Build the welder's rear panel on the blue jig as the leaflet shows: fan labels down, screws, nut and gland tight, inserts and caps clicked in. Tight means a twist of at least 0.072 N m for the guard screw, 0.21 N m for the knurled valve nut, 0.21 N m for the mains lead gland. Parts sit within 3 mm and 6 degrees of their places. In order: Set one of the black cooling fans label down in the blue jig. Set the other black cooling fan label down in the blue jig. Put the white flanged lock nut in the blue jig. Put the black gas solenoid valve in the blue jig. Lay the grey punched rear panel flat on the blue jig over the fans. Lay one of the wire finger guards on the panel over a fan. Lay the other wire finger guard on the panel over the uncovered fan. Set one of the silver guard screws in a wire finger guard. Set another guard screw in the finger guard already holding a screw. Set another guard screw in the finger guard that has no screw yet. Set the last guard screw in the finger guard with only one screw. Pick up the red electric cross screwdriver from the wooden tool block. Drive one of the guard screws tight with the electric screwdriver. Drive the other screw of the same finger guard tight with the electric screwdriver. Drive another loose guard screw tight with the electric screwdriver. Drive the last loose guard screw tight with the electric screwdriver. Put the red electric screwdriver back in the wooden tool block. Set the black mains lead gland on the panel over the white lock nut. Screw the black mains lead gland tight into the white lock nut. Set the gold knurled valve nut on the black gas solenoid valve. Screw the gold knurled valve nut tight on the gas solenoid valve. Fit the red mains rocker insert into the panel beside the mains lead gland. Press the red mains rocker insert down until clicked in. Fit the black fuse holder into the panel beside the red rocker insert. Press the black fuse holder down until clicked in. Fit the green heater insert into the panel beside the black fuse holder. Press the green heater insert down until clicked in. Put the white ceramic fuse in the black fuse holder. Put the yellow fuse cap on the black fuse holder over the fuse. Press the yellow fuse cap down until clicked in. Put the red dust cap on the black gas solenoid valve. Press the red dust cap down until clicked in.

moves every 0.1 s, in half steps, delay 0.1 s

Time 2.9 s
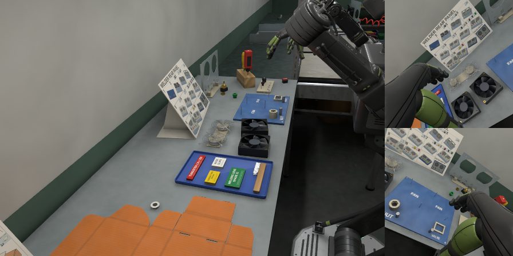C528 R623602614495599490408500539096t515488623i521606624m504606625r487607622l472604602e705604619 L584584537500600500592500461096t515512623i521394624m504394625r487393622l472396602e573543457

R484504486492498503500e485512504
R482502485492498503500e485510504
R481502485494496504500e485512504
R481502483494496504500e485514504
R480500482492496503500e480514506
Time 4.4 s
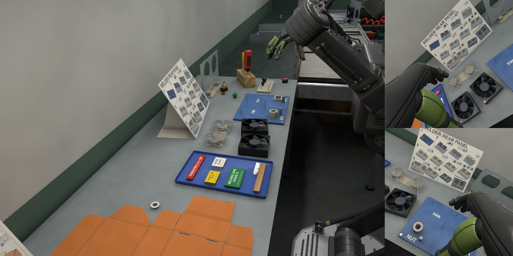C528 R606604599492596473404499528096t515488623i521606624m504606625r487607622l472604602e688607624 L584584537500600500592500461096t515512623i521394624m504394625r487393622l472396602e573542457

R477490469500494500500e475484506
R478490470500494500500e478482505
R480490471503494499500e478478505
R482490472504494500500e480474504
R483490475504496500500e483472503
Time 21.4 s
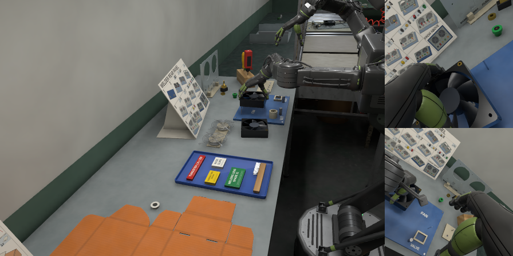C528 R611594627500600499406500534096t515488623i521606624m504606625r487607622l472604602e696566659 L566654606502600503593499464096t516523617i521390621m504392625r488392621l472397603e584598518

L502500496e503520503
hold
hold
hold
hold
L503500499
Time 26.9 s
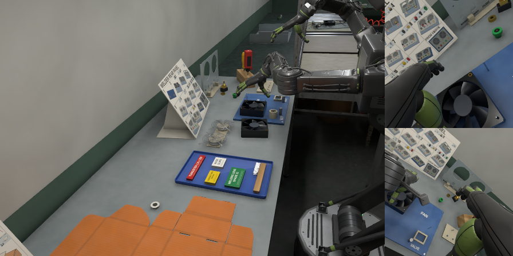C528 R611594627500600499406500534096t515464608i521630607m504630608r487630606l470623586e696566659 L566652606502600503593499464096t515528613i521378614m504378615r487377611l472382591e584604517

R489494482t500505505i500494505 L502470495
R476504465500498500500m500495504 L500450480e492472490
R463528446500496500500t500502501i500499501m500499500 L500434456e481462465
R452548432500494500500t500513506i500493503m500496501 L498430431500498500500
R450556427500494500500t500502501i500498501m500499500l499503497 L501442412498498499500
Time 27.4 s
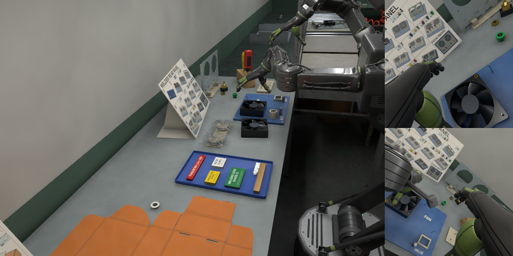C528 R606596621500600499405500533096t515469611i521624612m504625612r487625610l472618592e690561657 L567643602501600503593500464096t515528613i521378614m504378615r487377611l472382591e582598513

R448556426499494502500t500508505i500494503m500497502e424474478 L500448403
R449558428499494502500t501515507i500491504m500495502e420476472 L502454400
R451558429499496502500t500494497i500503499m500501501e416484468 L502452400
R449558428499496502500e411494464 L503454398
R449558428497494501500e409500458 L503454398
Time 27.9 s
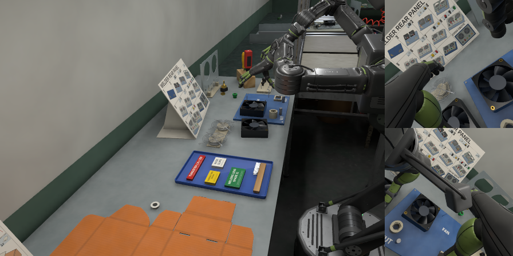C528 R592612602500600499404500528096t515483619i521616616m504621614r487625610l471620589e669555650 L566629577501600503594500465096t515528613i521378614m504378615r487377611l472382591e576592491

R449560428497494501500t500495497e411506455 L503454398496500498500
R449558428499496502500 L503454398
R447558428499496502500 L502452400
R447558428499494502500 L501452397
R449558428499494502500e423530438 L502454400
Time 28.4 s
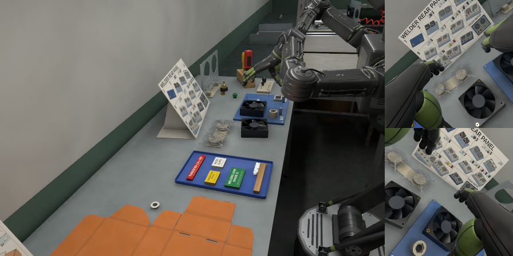C528 R577628583500600498403501524096t515469612i521623613m504624614r487625610l471620589e644557637 L566617551501600502594500465096t515528613i521378614m504378615r487377611l472382591e577588467

R448558430499496502500 L502454400
R450556431499496502500 L503454402498498499500
R451556434499496502500 L503452402
R455556440499496502500e448544436 L502452404e548490419
R464550453499496502500 L503454407
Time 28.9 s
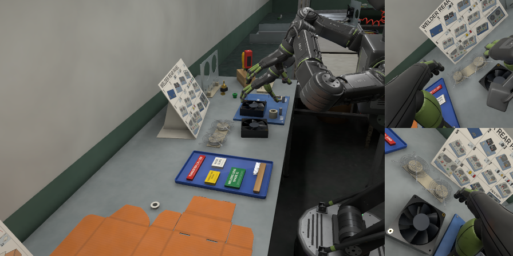C528 R562644564500600498402501519096t515469612i521623613m504624614r487625610l471620589e626567620 L566605523501600502594500466096t515528613i521378614m504378615r487377611l472382591e586586443

R478538470 L504456409
R492522490 L505464427
R498508499 L504472449
L503482470
hold
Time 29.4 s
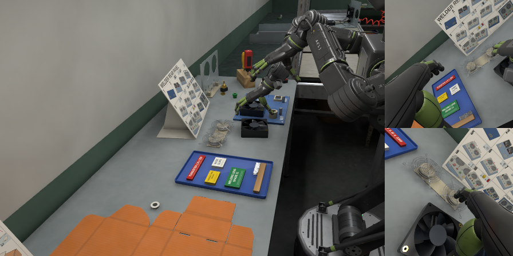C528 R556654556500600498402500517096t515469612i521623613m504624614r487625610l471620589e620574612 L566595502501600501594500466096t515528613i521378614m504378615r487377611l472382591e598585427

L503498499
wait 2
R504498502
hold
R504498506 L505496504
R504498506 L504496506
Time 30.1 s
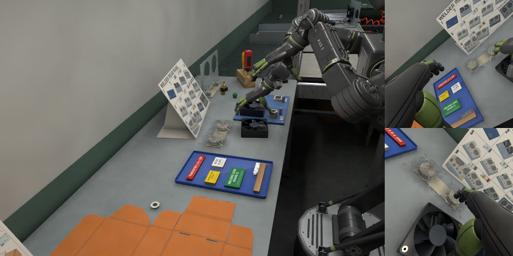C528 R556654556500600498402500517096t515469612i521623613m504624614r487625610l471620589e620574612 L566595500501600501594500466096t515528613i521378614m504378615r487377611l472382591e599585426

hold
hold
hold
R504510502e497518503
R504524502e494538508
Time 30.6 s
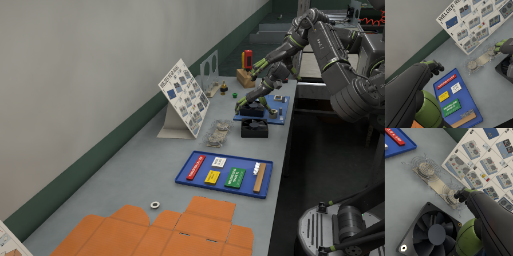C528 R557654557499600498402500517096t515469612i521623613m504624614r487625610l471620589e620574612 L566595501501600501594500466096t515528613i521378614m504378615r487377611l472382591e598585426

R503534503e493540506
R503538503502500501500
R505542502 L504498502
R506542501e495540502
R504536502e496544505
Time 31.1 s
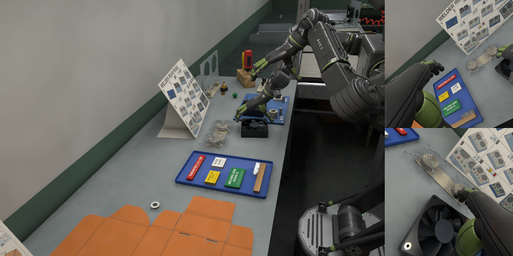C528 R557665558500600499402500517096t515469612i521623613m504624614r487625610l471620589e618583613 L566595501501600501594500466096t515528613i521378614m504378615r487377611l472382591e598585427

R503526503e498534504
R504514502e499520502
hold
hold
hold
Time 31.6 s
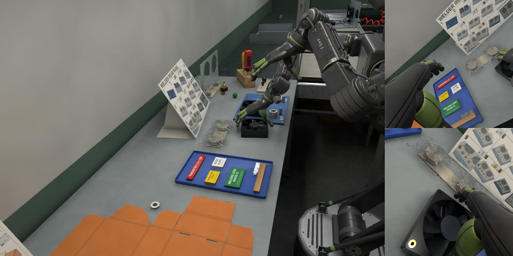C528 R557670558500600500402500517096t515469612i521623613m504624614r487625610l471620589e618590614 L566595501501600501594500466096t515528613i521378614m504378615r487377611l472382591e598585426

R502500501
R503502503502502501500
R503500503
hold
hold
hold
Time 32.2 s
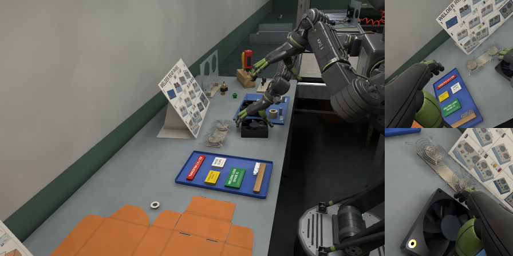C528 R557670558499600500402499518096t515469612i521623613m504624614r487625610l471620589e618590614 L566595501501600501594500466096t515528613i521378614m504378615r487377611l472382591e598585426

Rt500505503i500495504m500495504r500495504l501495505
hold
Ri500494504m500494504r500495504l501495505
Ri500494504m500494504r500495504l500495504
Rt500502501i500495504m500495504r500495504l500495504
Rt500502501i500495503m500495503r500494504l500495504
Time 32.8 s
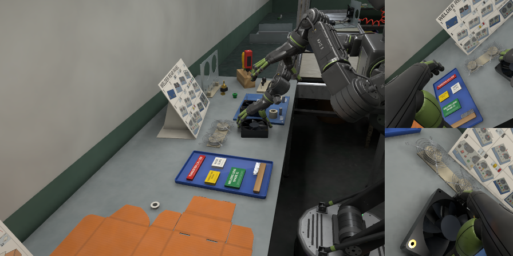C528 R557670558499600500402499518096t515474615i521616618m504616620r487618615l472613596e618590614 L566595501501600501594500466096t515528613i521378614m504378615r487377611l472382591e598585426

Rt500503502i500499500m500494503r500494504l500495504
Rt500504503i500499500m500494503r500493503
Rt500502502m500495503r500493503l500493505
Rt500504502i500496502m500499500r500498501l500498501
Rt500509503i500494503m500498499
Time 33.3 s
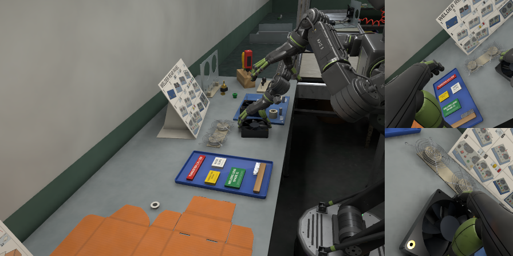C528 R557670558499600500402499518096t515477618i521614619m504611624r487611620l472604602e618590614 L566595501501600501594500466096t515528613i521378614m504378615r487377611l472382591e598585426

Rt500514504i500492503m500497499r500497501
Ri500492503m500495501r500495501
Rt499510503i500491503m500494501
Rt498508502
Ri500490504
hold
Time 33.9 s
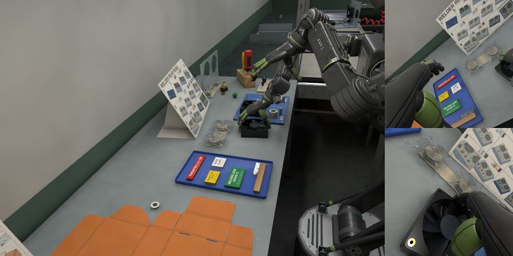C528 R557670558500600500402500518096t516481619i521614619m504612622r487612619l472605601e618590614 L566595501501600501594500466096t515528613i521378614m504378615r487377611l472382591e598585426

hold
R501482503t497508502r501495502
R501462503
R501430503
R504410506t496507502i500489504r501494502e512448512
R509406528e521442525 L506496501500500500500
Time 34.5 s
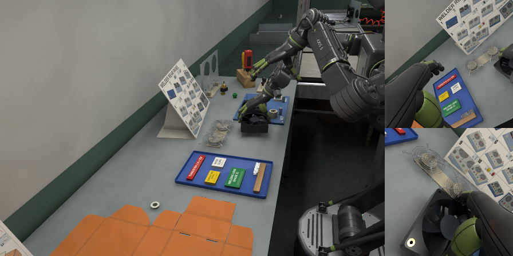C528 R557660558499600500402499518096t516481619i521614620m504612622r487612619l472605601e618586615 L566595501501600501594499466096t515528613i521378614m504378615r487377611l472382591e598585426

R516420551500502500500e533450544
R522448578500506500500e540470558
R525474595500508500500e546484567
R527492605500508500500e552492570 L501498503
R527496605500506500500e558496570
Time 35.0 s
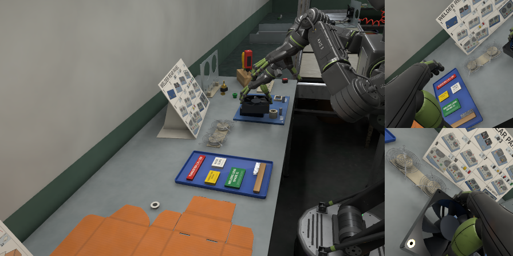C528 R562646576499600500403499523096t515480619i521613620m504612622r488612619l472605601e628575628 L566595501501600501594499466096t515528613i521378614m504378615r487377611l472382591e598585427

R528496603500506500500t497507501m501493501e559502564
R526496602500506500500e564502562
R528498603501506498500e565504556
R527496605503508499500e566506552
R526496602502508501500e567508546
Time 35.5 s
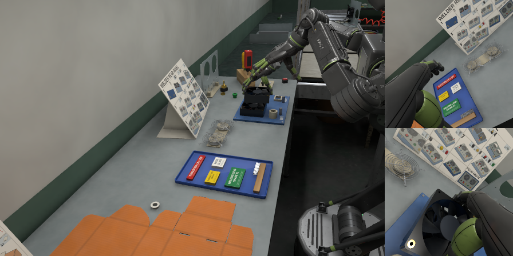C528 R569646604500600500404500528096t515480618i521613620m504611622r488612619l472605601e645575646 L566595501501600501594499466096t515528613i521378614m504378615r487377611l472382591e598585426

R526496602500508500500e569508542
R528496603500506500500e568512538
R527498600500506500500e565510532
R526506593500506500500e555512523
R521514580502506501500
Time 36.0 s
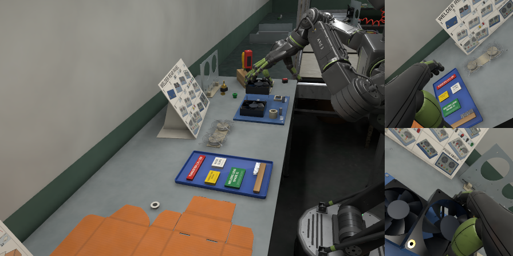C528 R576647631500600500406500534096t515480618i521613620m504611622r488612619l472605601e663578657 L566595501501600501594499466096t515528613i521378614m504378615r487377611l472382591e598585426

R514522551502504501500
R506524525
R503514508t498506502i499491503r500494502
hold
hold
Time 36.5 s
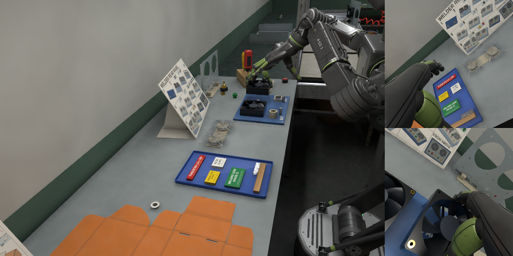C528 R579652641499600501407499536096t515480618i521613620m504611622r488611620l472605601e670582660 L566595501501600501594499466096t515528613i521378614m504378615r487377611l472382591e598585426

hold
R501496498
hold
R501498498498500499500
R498502499
R498506499498500499500t499507502
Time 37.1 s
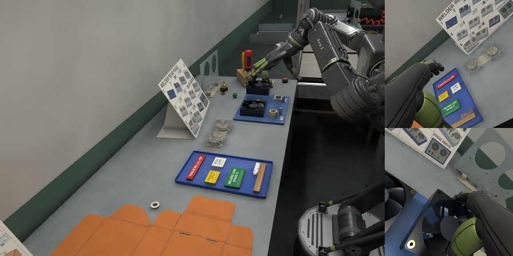C528 R578652641500600500407500536096t515479618i521612620m504611622r488611620l472605601e670582660 L566595501501600501594499466096t515528613i521378614m504378615r487377611l472382591e598585426

R497506501
R497504501497500501500
hold
hold
hold
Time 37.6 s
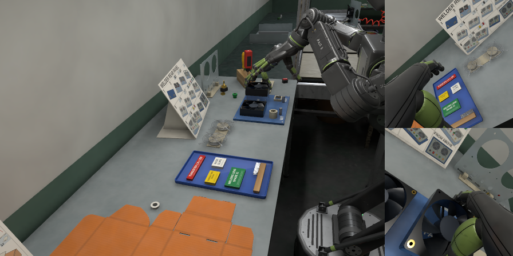C528 R577654641500600498407500536096t516480618i521612620m504611622r488611620l472605601e669583660 L566595501501600501594499466096t515528613i521378614m504378615r487377611l472382591e598585426

hold
hold
R502496496
hold
R502496496
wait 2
R504494502500498500500
R504492502
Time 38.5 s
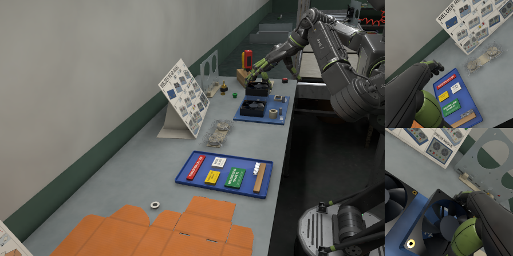C528 R577654641499600498407500536096t516480618i521612620m504611622r488611620l472605601e668583660 L566595501501600501594499466096t515528613i521378614m504378615r487377611l472382591e598585426

R503494503502498501500
R502498501
R503500499
Rt497508502m500493502
hold
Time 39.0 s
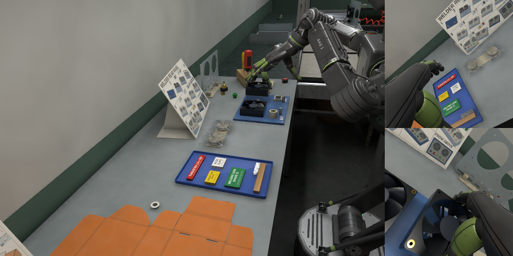C528 R578654641499600499406500535096t516479618i521612620m504611622r488611620l472605601e669583660 L566595501501600501594499466096t515528613i521378614m504378615r487377611l472382591e598585426

hold
R503502499500502500500
R503506499
hold
R500498500
hold
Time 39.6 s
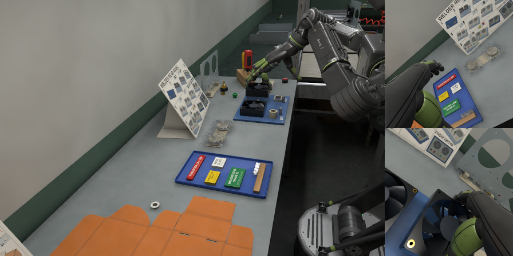C528 R578655641500600499407500536096t516480618i521612620m504611623r487611620l472605601e669583660 L566595501501600501594499466096t515528613i521378614m504378615r487377611l472382591e598585426

hold
R503504499
R503512499
R503518499
R503520499
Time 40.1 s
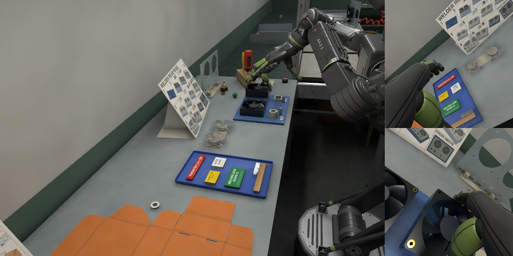C528 R578657642499600499407500536096t516480618i521612620m504611623r487611620l472605601e668584660 L566595501501600501594499466096t515528613i521378614m504378615r487377611l472382591e598585426

R503522499
R501522498498500499500e488504497
R501520498
R503518499
R503516499
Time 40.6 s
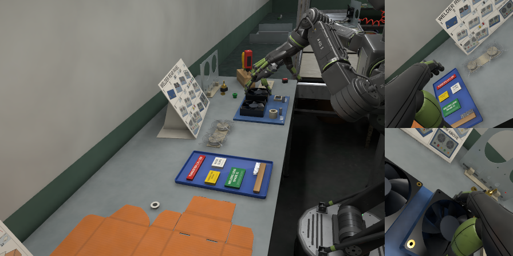C528 R578664641500600498407501536096t515480618i521612620m504611623r487611620l472605601e666586660 L566595501501600501594499466096t515528613i521378614m504378615r487377611l472382591e598585426

R503514499
hold
hold
R503498499
hold
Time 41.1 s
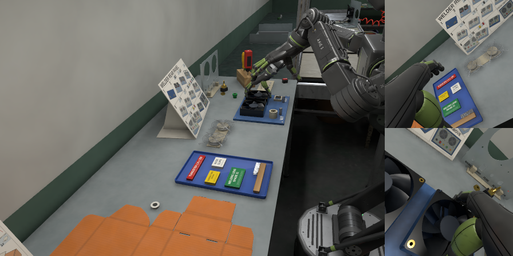C528 R578667641500600499407500536096t515480618i521612620m504611623r487611620l472605601e666588660 L566595501501600501594499466096t515528613i521378614m504378615r487377611l472382591e598585426

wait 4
Rt497507502i501491503r501494502
hold
hold
R503500499t496504502i500496502m500497501r500497501
Rt500501500i499500500m499500500r499500500
Rt500499499i499502499m500502499r500502499l500502499
Rt502497497i500504497m500504497r500504497l500505497
Rt500493496i500508494m500510493r500510493l500511491
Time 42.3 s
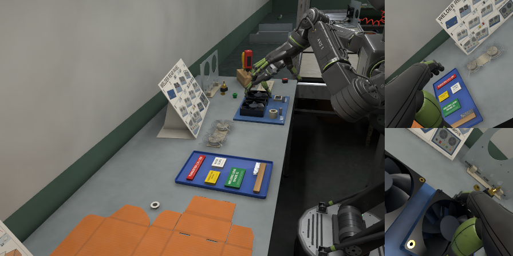C528 R578667641500600499407500536096t515478618i521614619m504612623r487612619l472606601e666588660 L566595501501600501594499466096t515528613i521378614m504378615r487377611l472382591e598585426

Rt499492495i500509494m500510493l500510492
Rt499496497i500505497m500507495r500507495
Rm500502498
Rl500503497
Rt500501501l500502498
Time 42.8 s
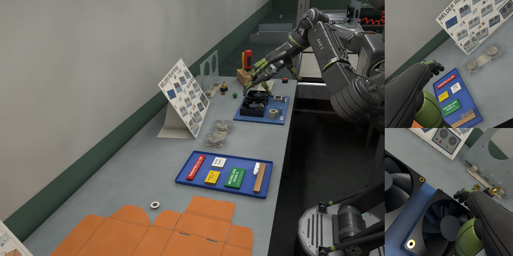C528 R578667641500600499407501536096t515471613i521622614m504623615r487623612l472617592e666588660 L566595501501600501594499466096t515528613i521378614m504378615r487377611l472382591e598585426

R500488500
R502472501
R502456501
R503444499
R503442499e507474499
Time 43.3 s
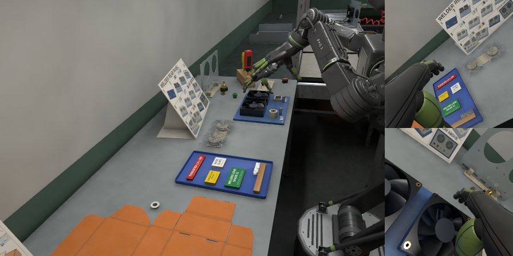C528 R578661641500600498407501536096t515471614i521622614m504623615r487623611l471619591e667586660 L566595501501600501594499466096t515528613i521378614m504378615r487377611l472382591e598585426

R502450501e503476497
R500468500
R503486499
hold
R502498501502500501500
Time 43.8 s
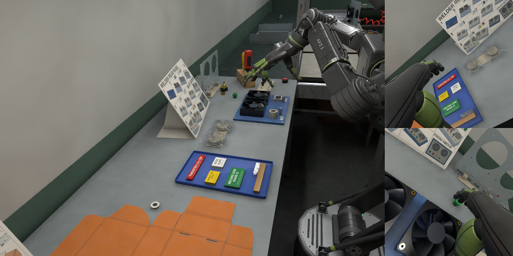C528 R578652641500600498407501536096t515471614i521622614m504623615r487623611l471619591e669582660 L566595501501600501594499466096t515528613i521378614m504378615r487377611l472382591e598585426

hold
R501498498
Li500501501
Lt500497503i501504504m501502502r500510504l500501501
Lt502492507i502510508m501507506r500545505l501520512
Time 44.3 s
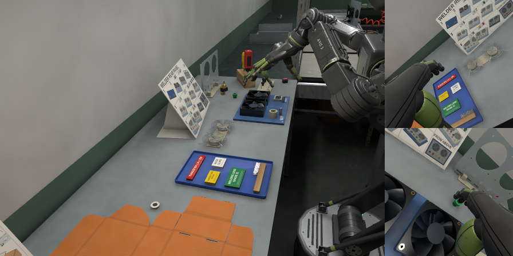C528 R578652641500600499407500536096t515471614i521622614m504623615r487623611l471619591e669582660 L566595501501600501594499466096t515528613i521379614m504378615r487377611l472382591e598585426

Lt501487508i503512508m502512509r502575481l504557511
Lt502487506i502512506m502513508r503568456l507574483
Lt499491503m501510505r505536453l507555456
Lr502507475l505523460
Li500501501r500501491l501502480
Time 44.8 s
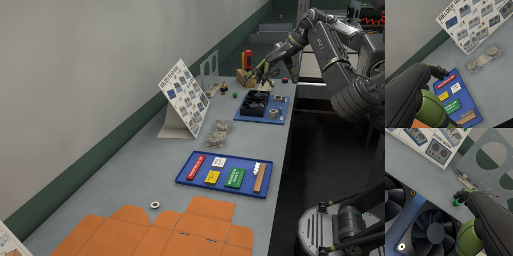C528 R578652641500600499407500536096t515471614i521622614m504623615r487623611l471619591e669582660 L566595501501600501594499466096t516512623i524393624m506393625r490460572l478461571e598585426

Lt499500500r500500497
Ll501500497
R503488499 L498496495t500482502i500516502m500512500
R504474500 L489494486i500515501
R510452498 L475506473t500485501i500512500m500512500
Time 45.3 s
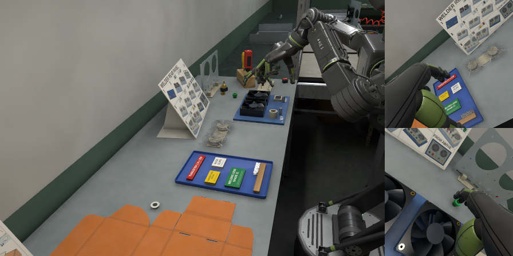C528 R578651641500600499407500536096t515471614i521622614m504623615r487623611l471619591e669581660 L566594500501600501594499466086t515503624i524403626m506401625r490460567l479461560e599585426

R520432494 L460530458t500489500i500509499m500512500
R531418490 L450550446t500487500i500512500m500512500
R544414485e541472501 L445558442t500492500i500512500m500512500
R552416482501500498500 L444560444501500503500t500496500i500505500m500511500
R557418480503500499500 L443562443t500498500i500505500m500505500
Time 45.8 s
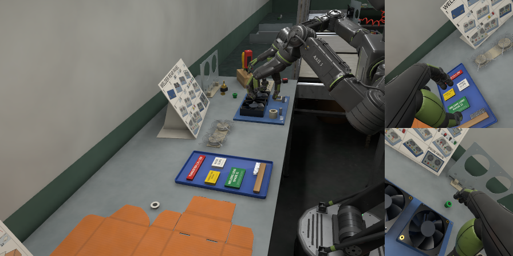C528 R585632639499600499407500536096t515471614i521622614m504623615r487623611l471619591e677576661 L553605488501600501594499466050t515485625i524421625m506419625r490460567l479461559e606591419

R559420481 L443562443t500498500m500504500
R558420483 L443562443t500501500i500501500m500501500
R558420483 L444562444t500496499i500502500m500504499r500500499
R559420481501500498500e535482496 L444560444500500504500t500500499i500501500m500501500
R557420480 L444560444t500494499i500504499m500503499
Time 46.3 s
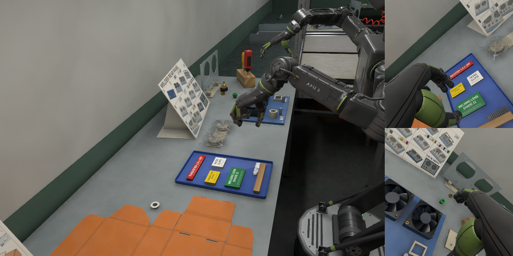C528 R600611633499600499407499536096t515471614i521622614m504623615r487623611l471619591e689573661 L537622473501600501594500466042t515482624i524424625m506426625r490460566l479461559e613595414

R552426482501502498500 L443560443t500500501i500499500m500499500
R544440485 L443562443i500499500
R533456491 L442560445
R520472496 L442560445
R509488500 L443560447498500504500
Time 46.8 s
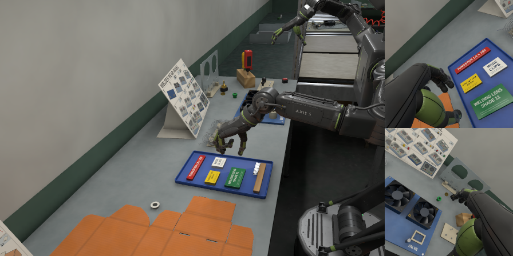C528 R612595629499600500407500536096t515471614i521622614m504623615r487623611l471619591e696570660 L521639457500600501594501466042t515482625i524425625m506425625r490460566l479461559e612597415

L444560446e471512520
L444560446
L444554446
L448554450
L457542460500500504500
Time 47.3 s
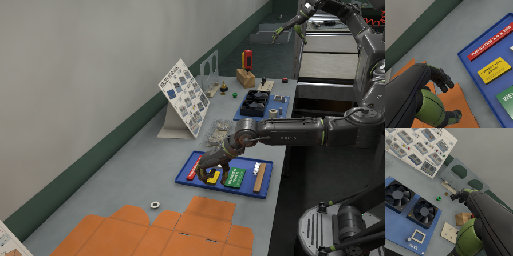C528 R612594629500600500407500536096t515471614i521622614m504623615r487623611l471619591e696570660 L505656442499600501594501465042t515482625i524425625m506425625r490460566l479461559e603602421

L469530471
L483516484
hold
hold
hold
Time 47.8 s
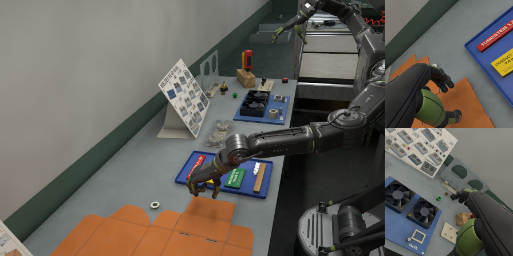C528 R612594629500600500407500536096t515471614i521622614m504623615r487623611l471619591e696570660 L499663437498600501594503465042t515482625i524425625m506425625r490460566l479461559e597607428

hold
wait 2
L499494502
hold
R501498503 L500496500
hold
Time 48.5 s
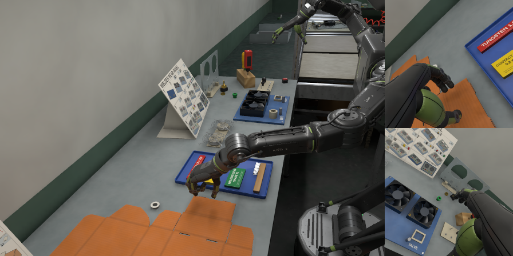C528 R612594629500600500407500536096t515471614i521622614m504623615r487623611l471619591e696570660 L499663437497600501594503465042t515482625i524425625m506425625r490460566l479461559e597607429

hold
hold
R504498500 B507502500
B518506500
B530510500
